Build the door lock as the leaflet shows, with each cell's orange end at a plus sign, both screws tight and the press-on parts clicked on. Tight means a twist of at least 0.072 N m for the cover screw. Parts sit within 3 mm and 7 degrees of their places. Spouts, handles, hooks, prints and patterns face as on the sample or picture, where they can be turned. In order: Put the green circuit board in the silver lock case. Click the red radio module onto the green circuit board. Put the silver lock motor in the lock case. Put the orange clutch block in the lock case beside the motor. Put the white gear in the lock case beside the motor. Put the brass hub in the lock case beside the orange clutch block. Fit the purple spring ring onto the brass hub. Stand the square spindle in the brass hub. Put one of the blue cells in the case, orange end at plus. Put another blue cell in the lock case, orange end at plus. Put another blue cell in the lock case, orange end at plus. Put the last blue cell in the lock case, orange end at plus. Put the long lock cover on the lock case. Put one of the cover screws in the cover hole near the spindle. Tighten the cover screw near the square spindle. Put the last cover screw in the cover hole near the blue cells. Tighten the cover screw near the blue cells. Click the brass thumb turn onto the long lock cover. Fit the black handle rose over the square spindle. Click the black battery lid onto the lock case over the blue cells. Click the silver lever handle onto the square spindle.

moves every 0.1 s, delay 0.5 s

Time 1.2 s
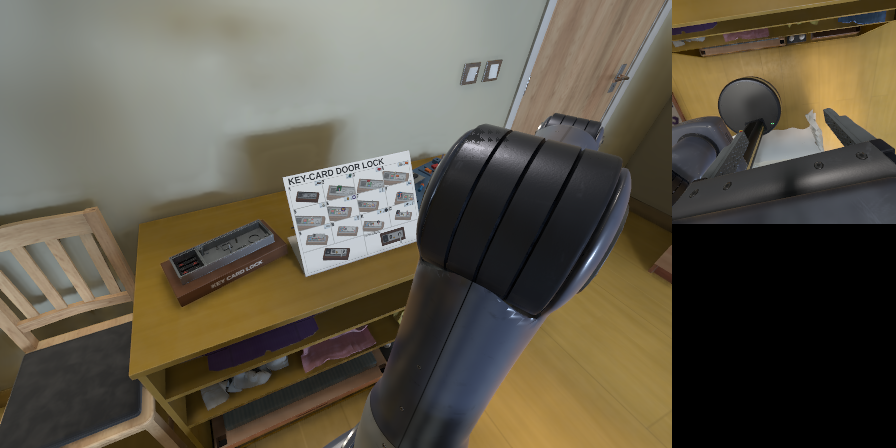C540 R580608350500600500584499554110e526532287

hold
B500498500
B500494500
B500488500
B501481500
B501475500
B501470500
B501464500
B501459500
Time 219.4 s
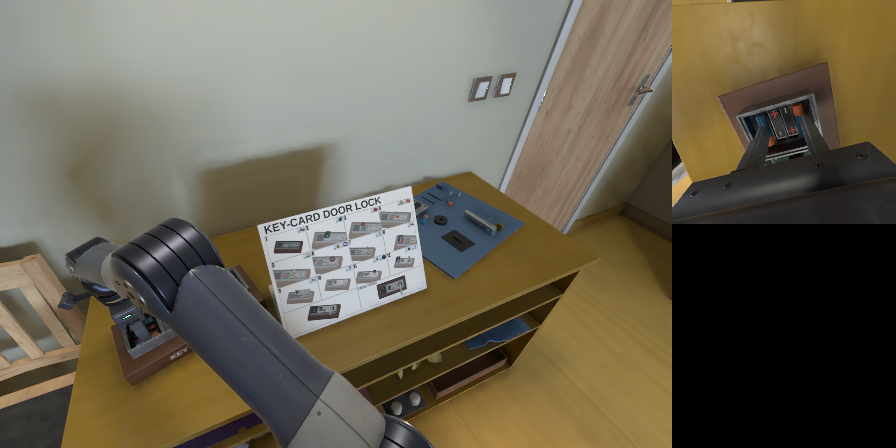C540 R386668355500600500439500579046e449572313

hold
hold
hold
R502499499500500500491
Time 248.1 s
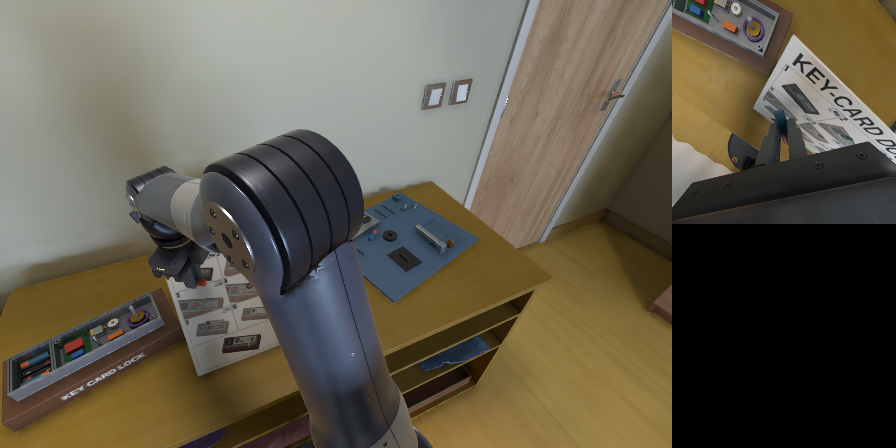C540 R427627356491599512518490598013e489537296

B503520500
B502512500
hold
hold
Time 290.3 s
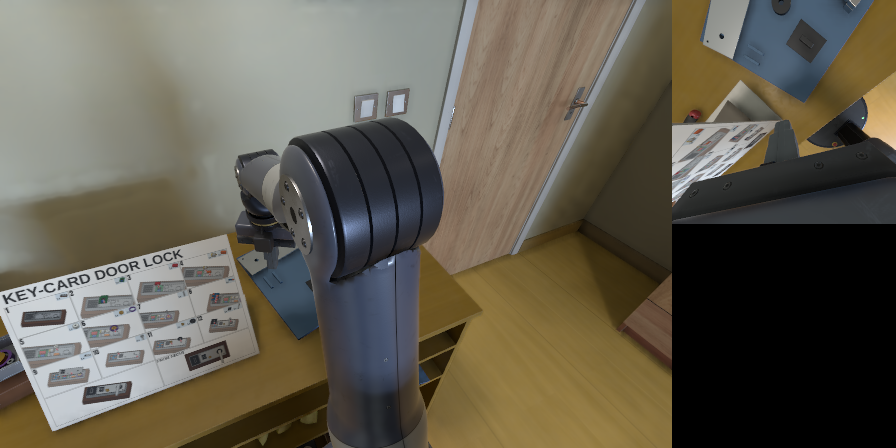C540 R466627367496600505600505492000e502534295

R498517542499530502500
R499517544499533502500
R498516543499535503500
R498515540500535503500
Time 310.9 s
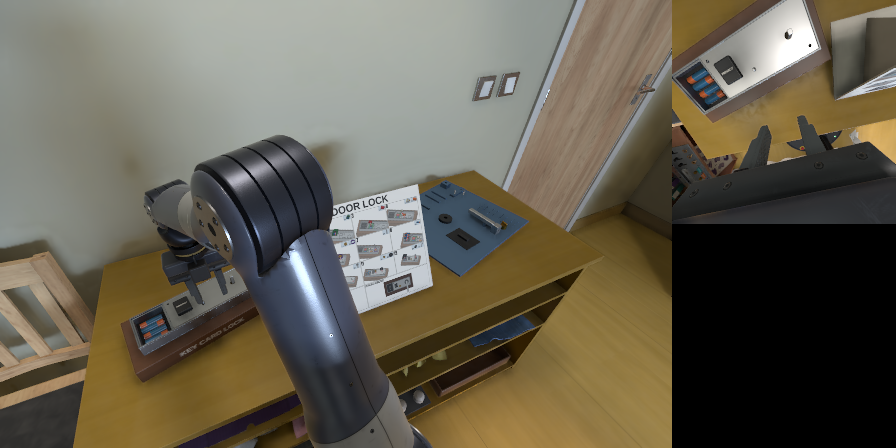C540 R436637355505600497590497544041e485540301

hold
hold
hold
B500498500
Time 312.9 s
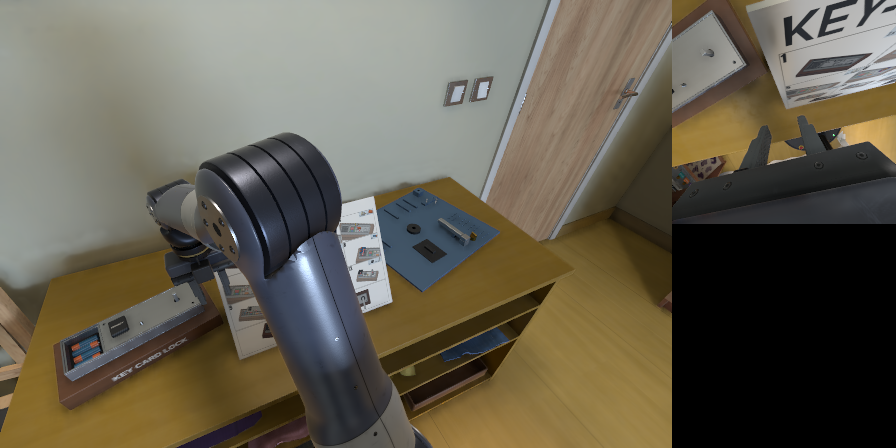C540 R436637355506600497590496544041e488540303

B489429500
B488429500
B488429500
B489430500
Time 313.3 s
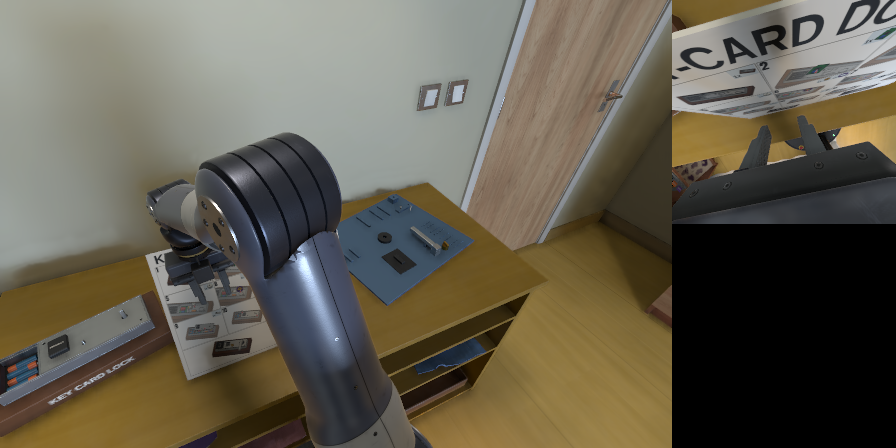C540 R436637355506600497590496544041e489540303

B489432500
B489434500
B490436500
B491440499
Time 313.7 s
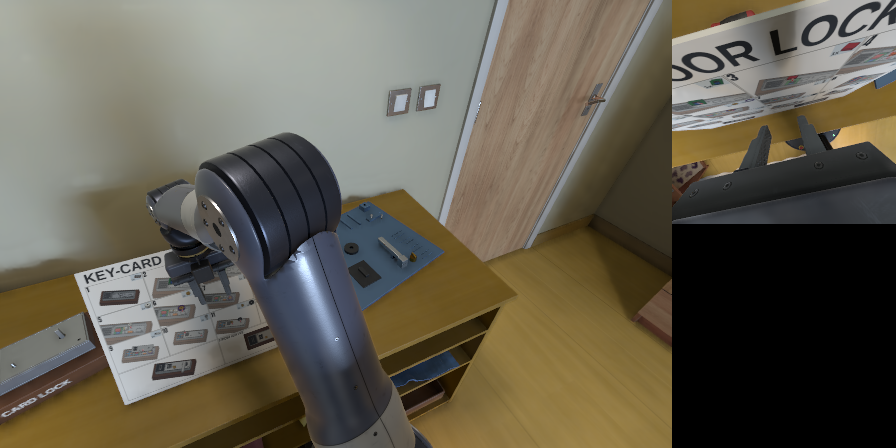C540 R436637355506600497590496544041e485540302

B491444500
B491448500
B492453500
B493458500
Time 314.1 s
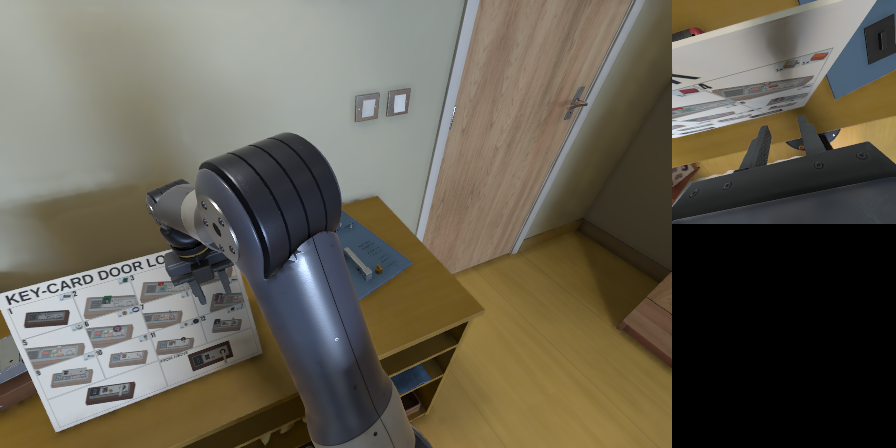C540 R436637355506600497590496544041e488540303

B494463500
B495468500
B496474500
B497481500
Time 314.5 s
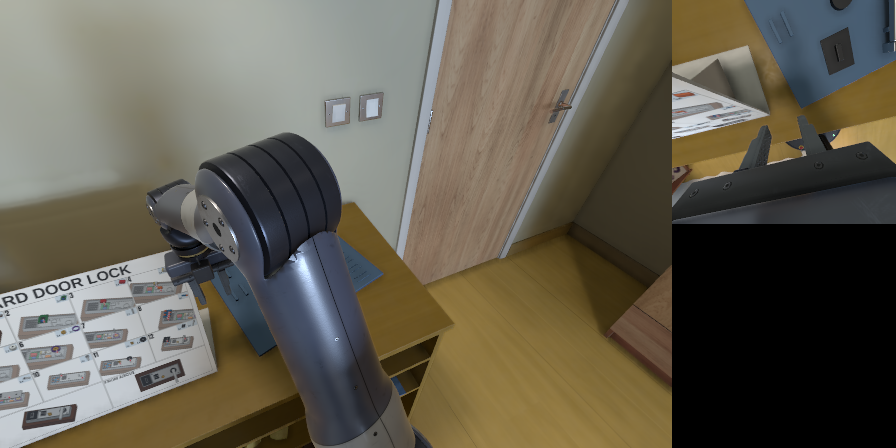C540 R436637355506600497590496544041e487540303

B498487500
B499493500
hold
hold
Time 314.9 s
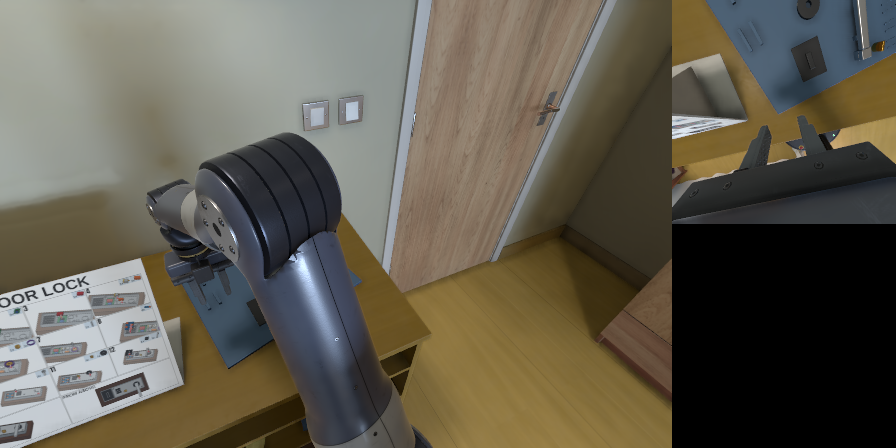C540 R436637355505600497590496544041e486540302

R503502507500501500485
R506504516
R510507527501503501500
R512510535502504501500
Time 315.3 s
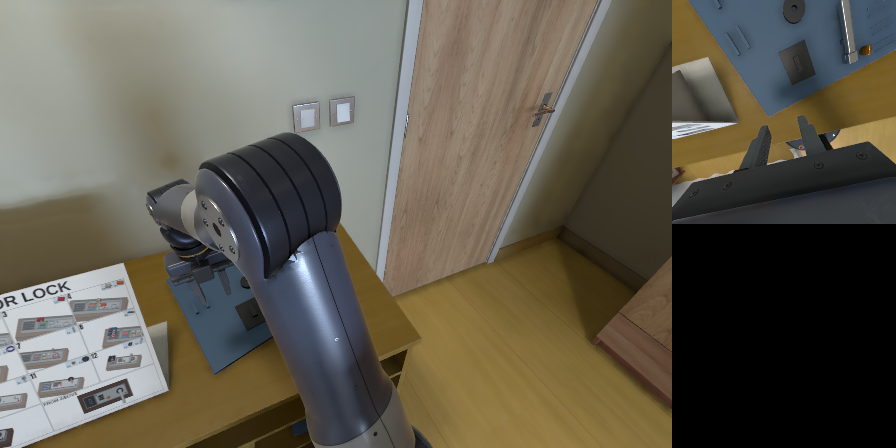C540 R436637354505600497590496544041e485540302

R515513542503505500500
R515513545503506500500
R515513546503507501500
R516513546503508502500
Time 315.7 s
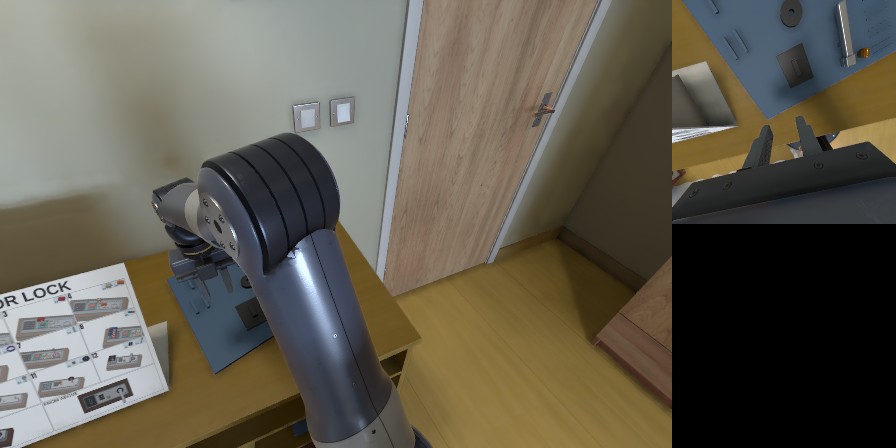C540 R438639359505600497590496543027e485542306

R516513546503508502500
R516513546503507501500
R516514546503508501500
R515513545504508501500
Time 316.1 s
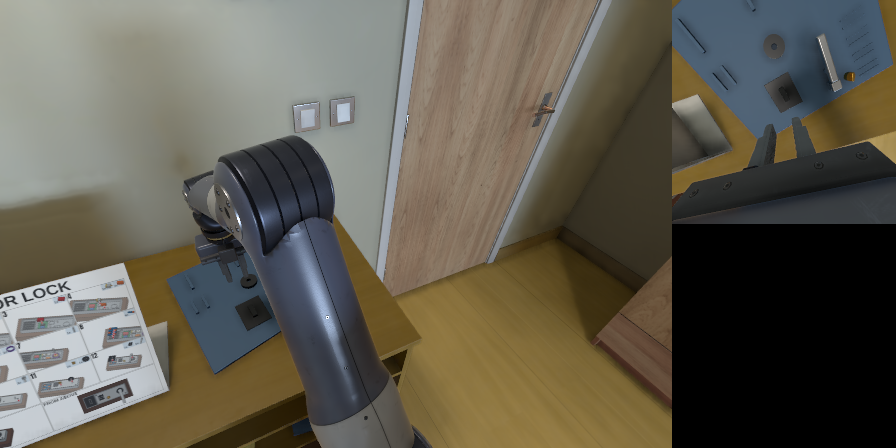C540 R444644378505600500594495535026e484548317

R516513546504508501500
R516513546503508502500
R516513546503507502500
R515514545503507501500
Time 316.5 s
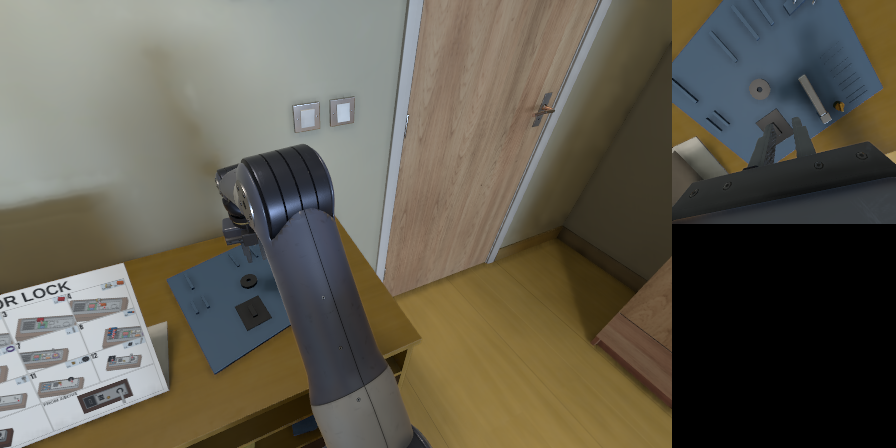C540 R451651398503600503597496524026e485557330

R514515544503506501500
R515518543503506502500
R512521535502505502500
R508522524502503501500
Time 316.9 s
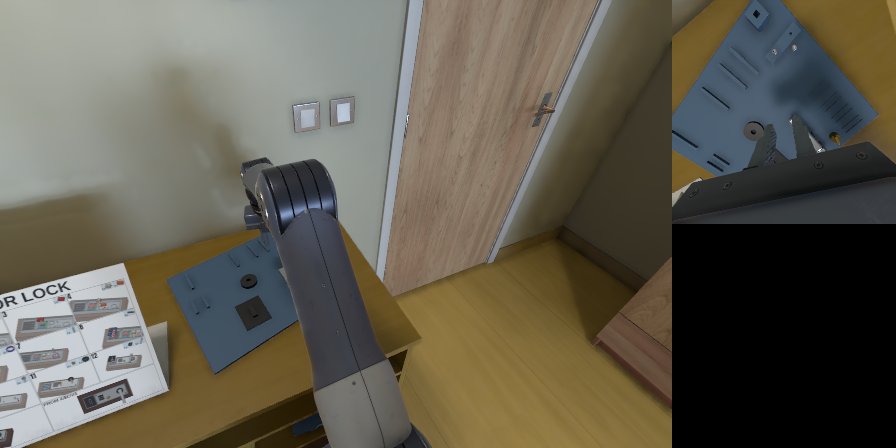C540 R459657419501600507599498511026e487570342

R504519513
R502514504501501500500
R500507500
hold
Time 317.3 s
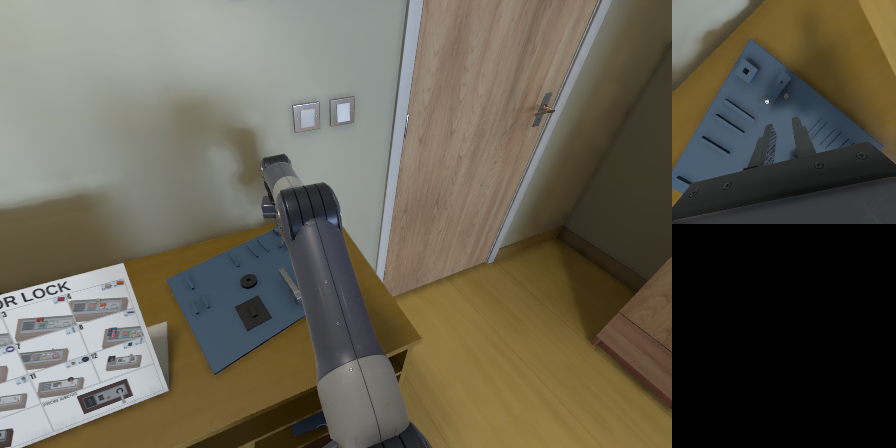C540 R465663436501599510600499503026e488584351

hold
hold
hold
hold
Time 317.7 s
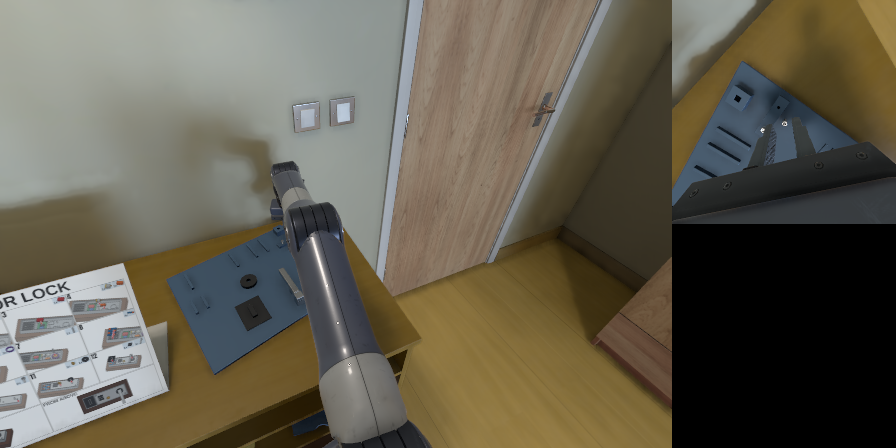C540 R467672443500599512600500499026e489596356

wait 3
R500502498
R500505498
R500507498
R500507498
R500507498
R500506499
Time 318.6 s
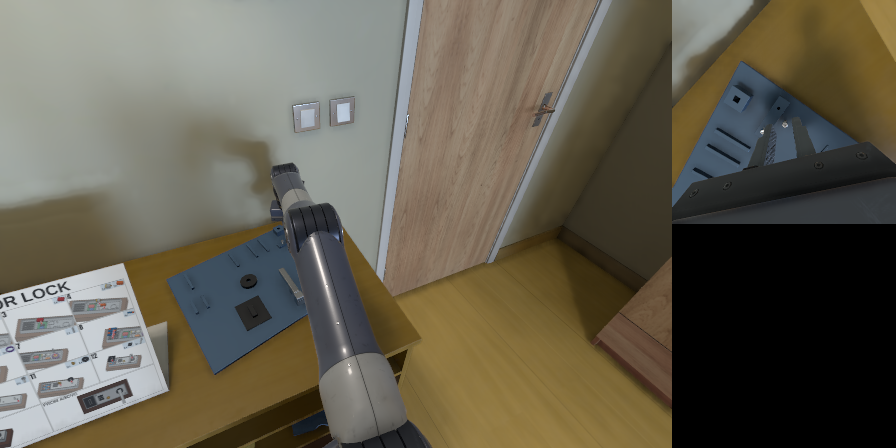C540 R467673443500599512600500499026e489596356

R501506499
R501505499
R500503499
hold
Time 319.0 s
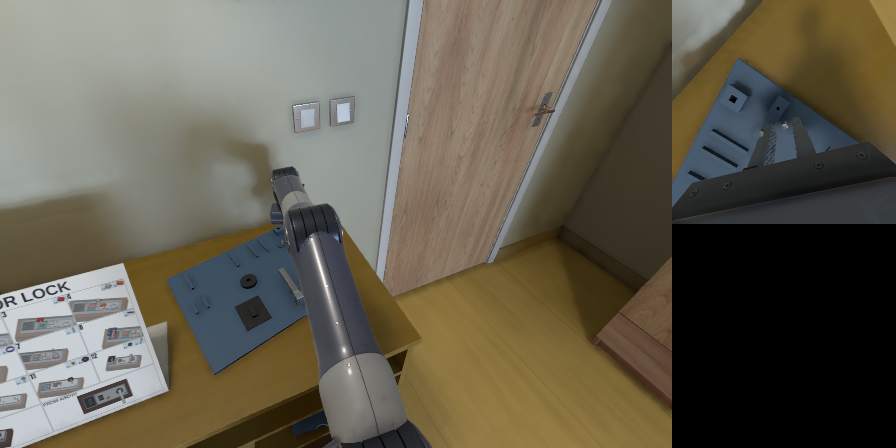C540 R467676442500599512600500499026e489597356

hold
hold
R501499500500500500491
hold
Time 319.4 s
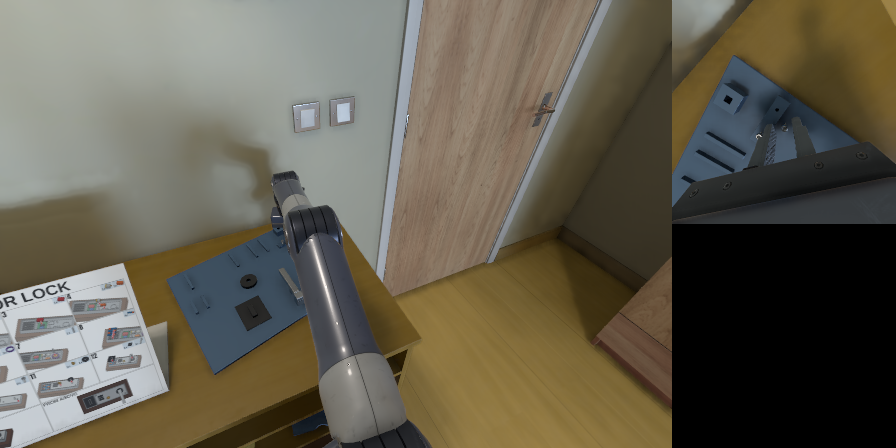C540 R467679442500599512600500499026e489598356

hold
hold
hold
hold
R500499499500500500493
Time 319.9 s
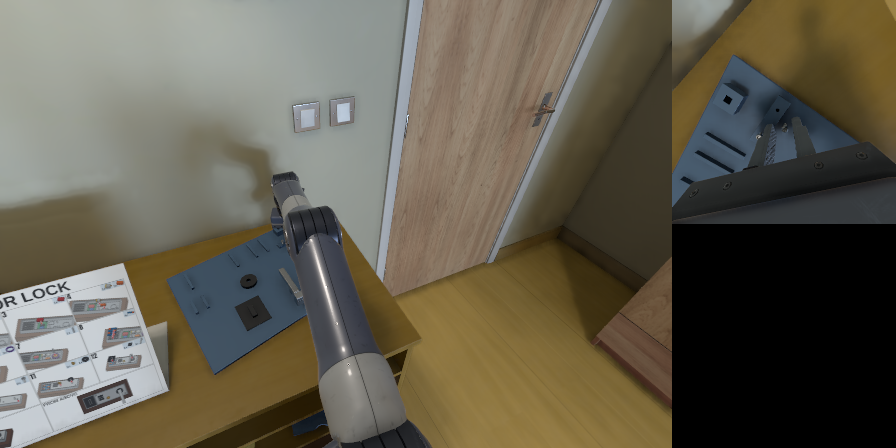C540 R467679442500599512600500499026e489598356

hold
R500499499500500500496
hold
hold
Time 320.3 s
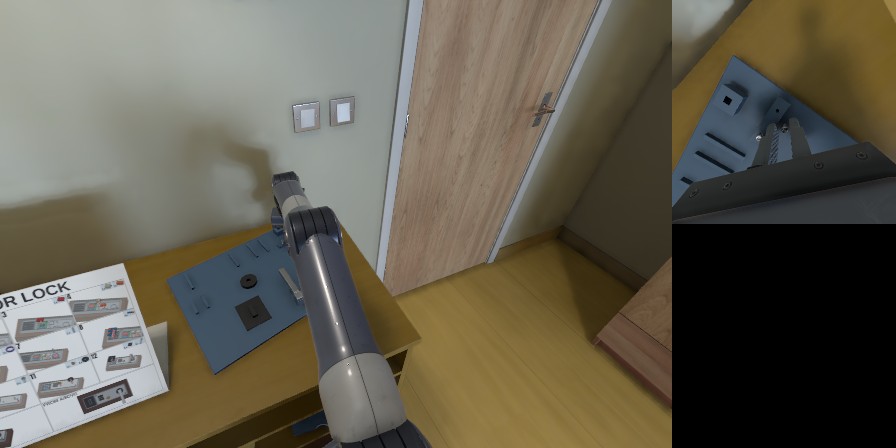C540 R467679442500599512600500499017e489598356

hold
R501499499500500500497
R501499499500500500497
R501499499500500500497
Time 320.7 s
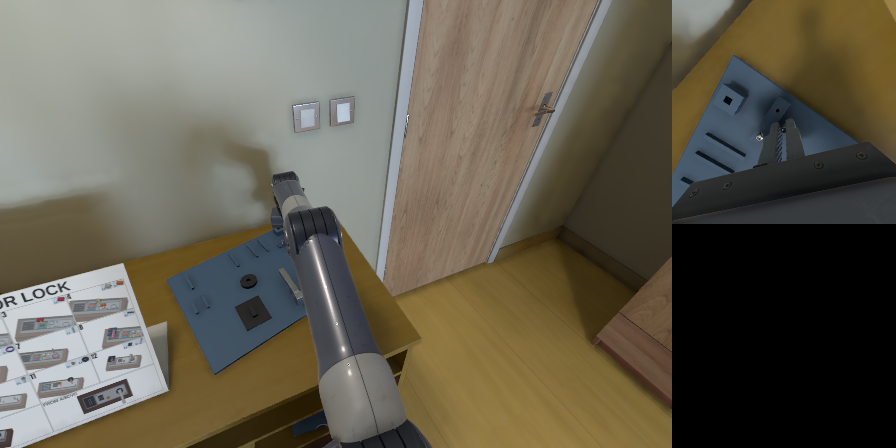C540 R466679442500599512600500499008e489598356

R500499499500500500497
R500499499501500500497
R500499499501500500497
hold
R501499500500500500497
R501500500500500500497
R501499499500500500497
R500496499
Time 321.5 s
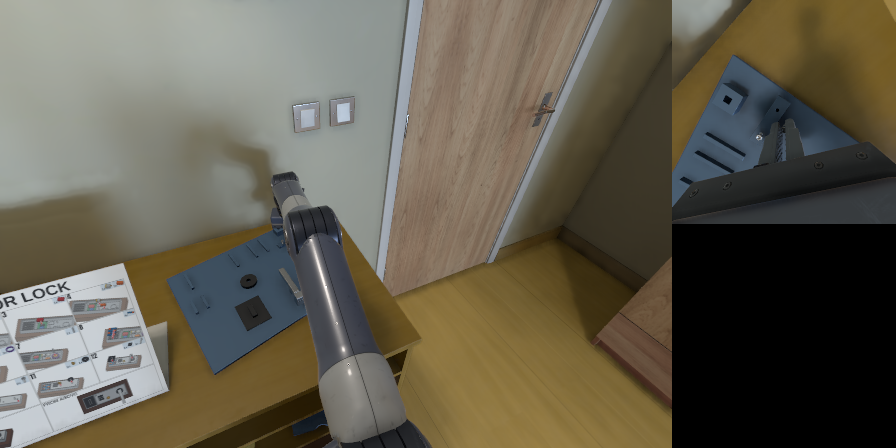C540 R466679442500599512600500499008e489597356

R500490499
R500481498500500500497
R500471496500501500497
R498467486500504500497
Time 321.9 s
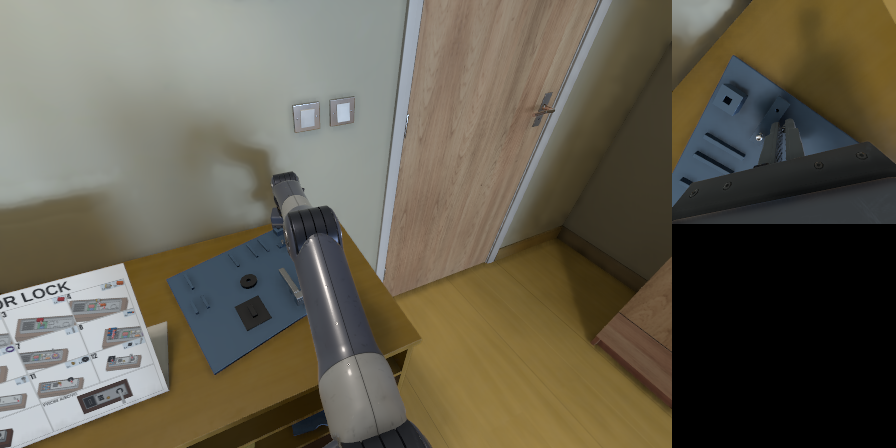C540 R467679442501599512600500499008e489598356

R496467470499508501497
R494470457499511501497
R493476451499513500500
R492480448499514500500
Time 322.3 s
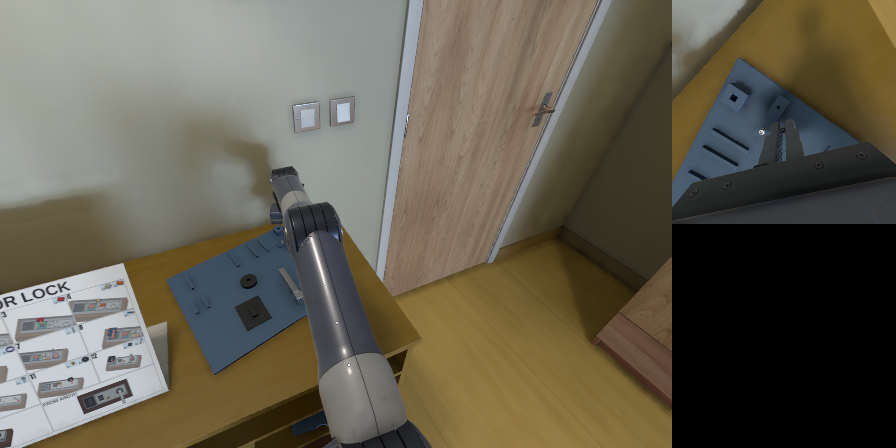C540 R466673442501599512600500499008e489595356

R493483448499514500500
R493483448499515500500
R492484447499516500500
R492484448499516500500
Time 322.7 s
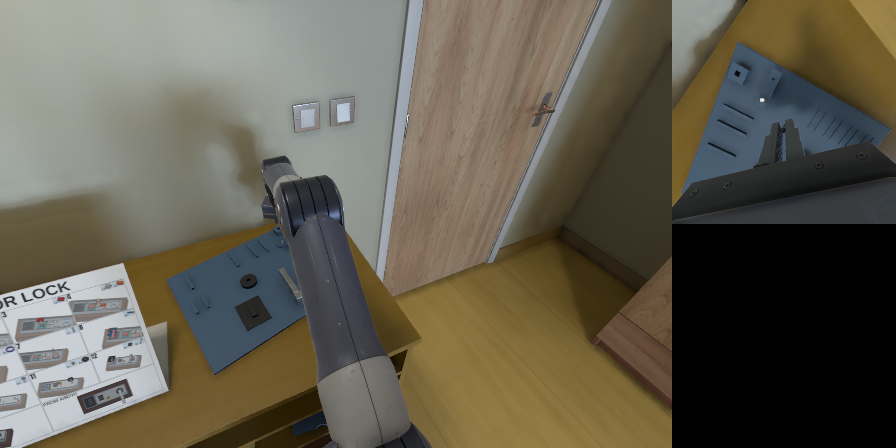C540 R464660428501599512599501486008e489576347

R493483448499516500500
R493483448499515500500
R492483448499514500500
R492484449499514500500
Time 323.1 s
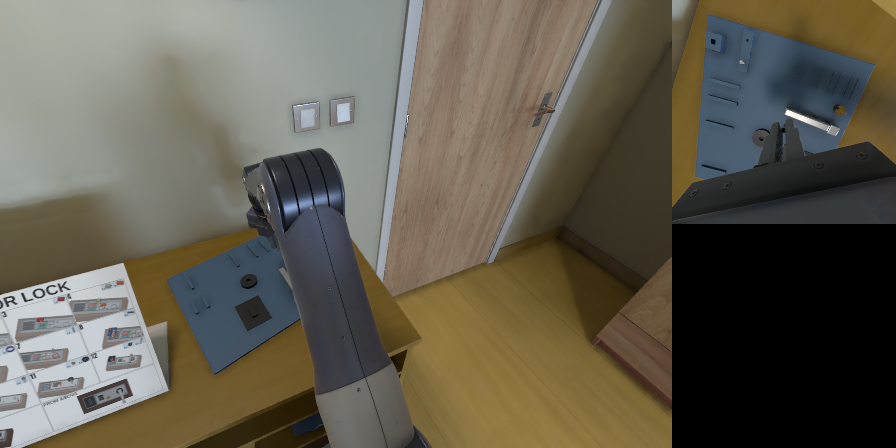C540 R459652403504599511592501461008e488554328

R493484449499513500500
R493485452499511500500
R494487458500508499500
R496491471500505499500
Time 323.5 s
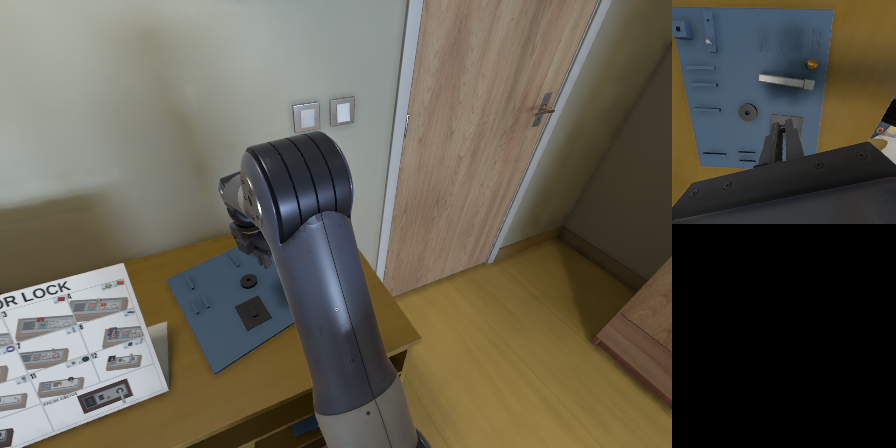C540 R455644380506599509581501441008e489543312

R499495488499503500500
R500499497
hold
hold
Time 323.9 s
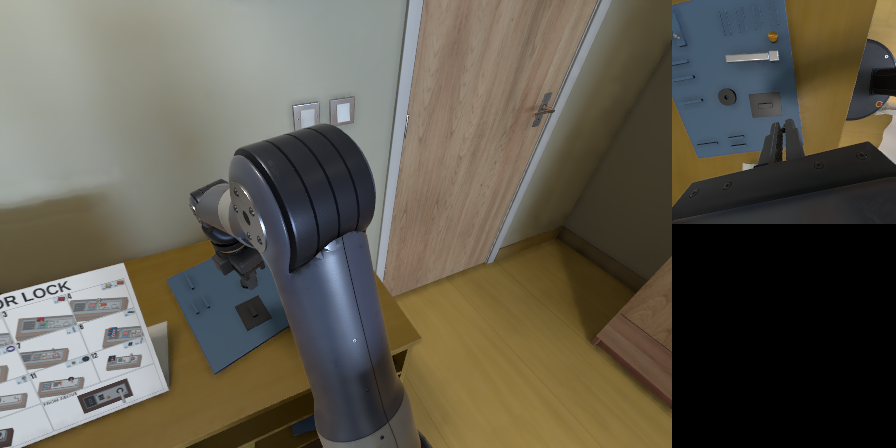C540 R452639362507599508571500429008e492538301

R501499501500499500497 B500501500
R501499501500500500497 B501505500
R501500500500500500497 B502512500
R499500499500500500497 B503519500
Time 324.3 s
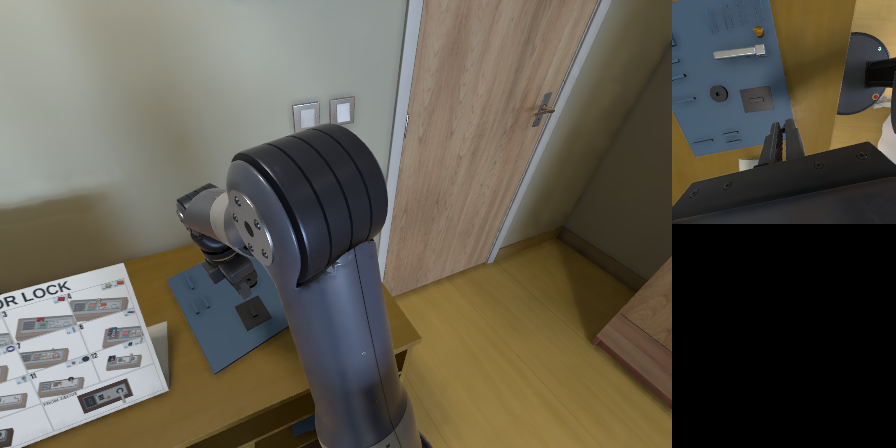C540 R451637356508599507568500426008e493536296

R499499499501500500497 B504525500
R500499499501500500497 B505530500
B506536500
R500500500500500500497 B506541500
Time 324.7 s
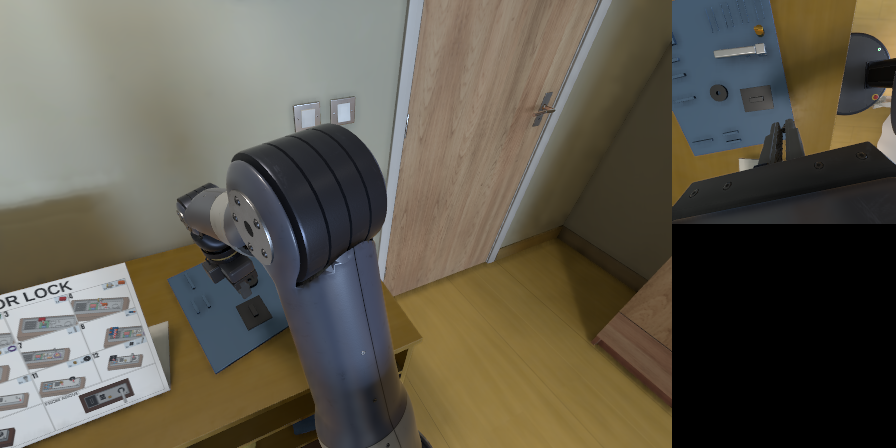C540 R451637356508599507568500427008e493536296

R500500500500500500497 B507547500
B508551500
R500500499500500500497 B509555500
R500500499500500500497 B510559500
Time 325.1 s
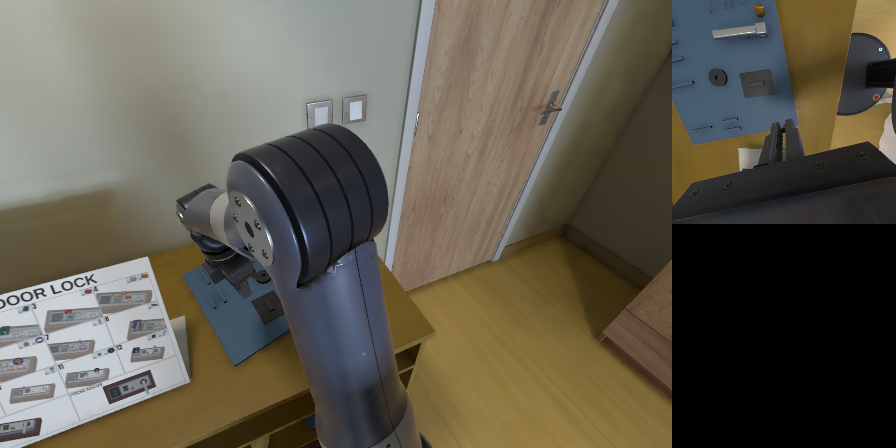C540 R451637356508599507568500427008e493536296

R500499500500500500497 B510562501
R500499500500500500497 B510565501
R501499500500500500497 B511568500
R501500499500500500497 B511570500
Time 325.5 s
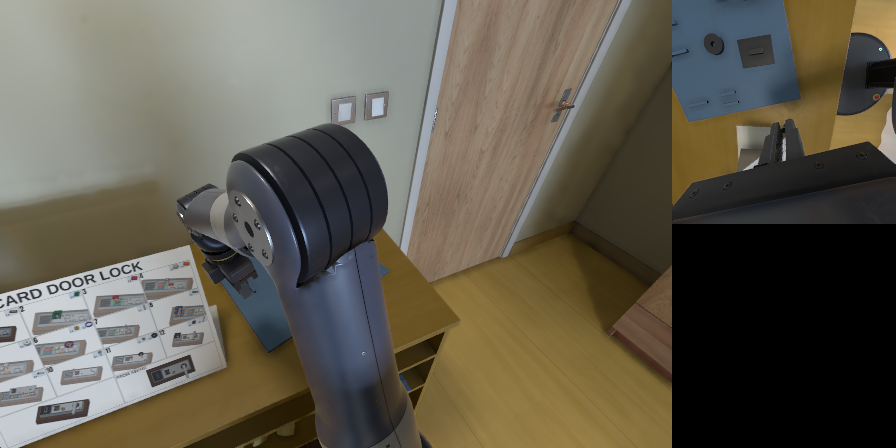C540 R451637357508599507568500427008e496536297

R500500499500500500497 B511570500
R501499500500500500497 B511571500
R500499500500500500497 B512572500
R500500500500500500497 B511571500
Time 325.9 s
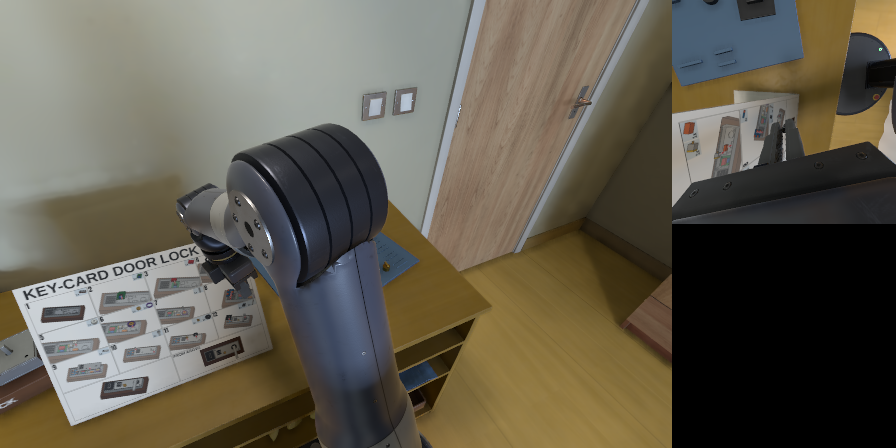C540 R451637356508599507568500427008e497536298

R501500500500500500497 B511571500
R501500500500500500497 B511569500
R501499500500500500497 B511566501
R501499500500500500497 B510564501
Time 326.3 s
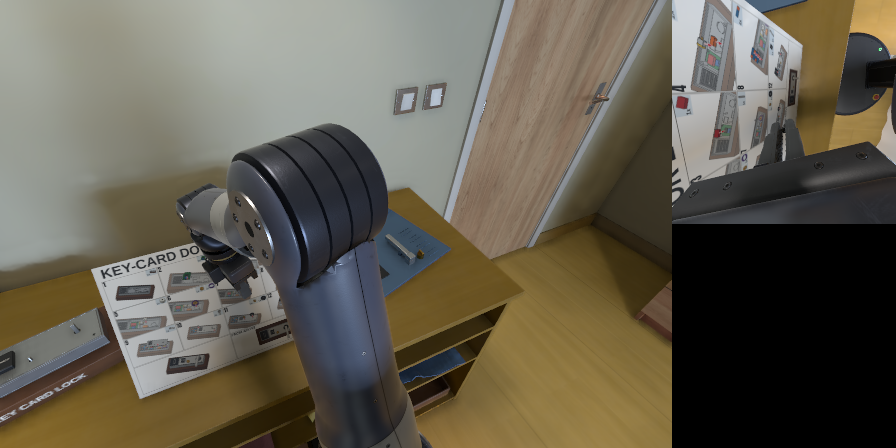C540 R451637357508599507568500427008e497536298

R501499500500500501497 B510560500
B509557500
R502500500 B508553500
R502500499500500500497 B508548500
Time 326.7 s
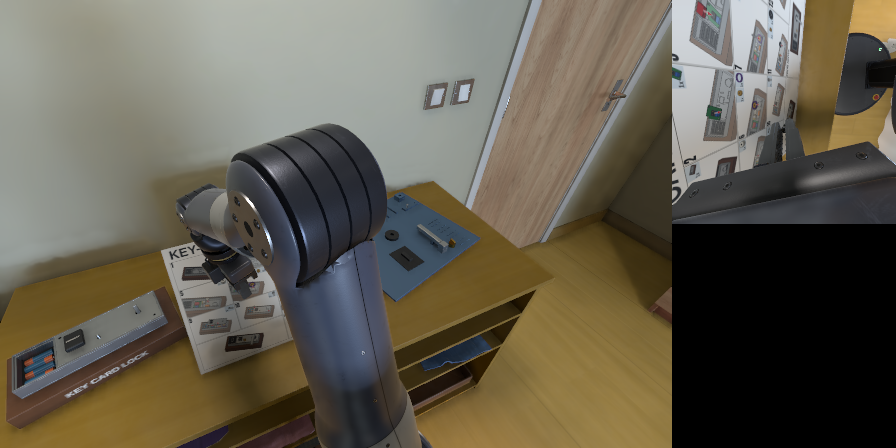C540 R451637357508599507568500427008e493536296

R501499500500500500497 B507544500
R501499501500500500497 B506538500
R502500500500500500497 B505533500
R502500500500500500497 B505527500
